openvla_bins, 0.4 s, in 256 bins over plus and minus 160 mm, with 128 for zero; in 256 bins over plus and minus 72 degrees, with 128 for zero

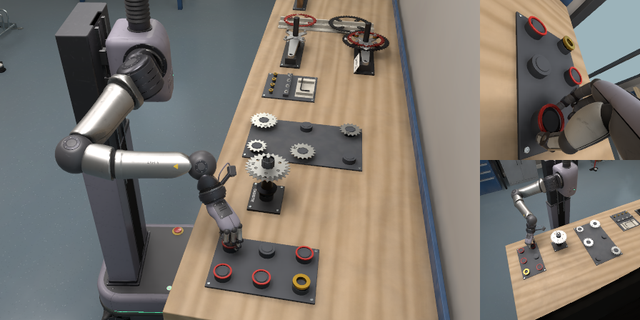R -22 195 1194, 1 79 61, 58 49 -65, 24, tips 13 13 105, 12 64 105, 5 37 58, -8 34 51. Base. Camera 916, 0 -79 -62

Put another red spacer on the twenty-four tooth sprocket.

155 52 131 128 128 128 29 128 128 128 128 128 128 128 128 128 128 128 128 128 128 128
